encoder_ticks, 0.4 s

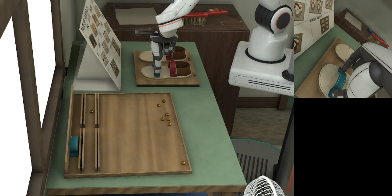R joints -43 22 114 -61 78 112, 484 209 60, 0 -2 -100, 37 -93 1, 36, tips 22 27 176, 22 106 178, 9 63 92, -14 59 82, -31 59 74. Torso joints 533. Base. Camera 86 1765 923, 23 -81 -54, -96 -29 4
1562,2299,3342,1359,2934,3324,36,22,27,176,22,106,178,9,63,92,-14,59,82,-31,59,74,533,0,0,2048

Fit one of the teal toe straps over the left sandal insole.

1562,2299,3342,1359,2934,3324,39,22,25,177,22,108,178,9,63,92,-15,59,82,-30,58,74,533,0,0,2048
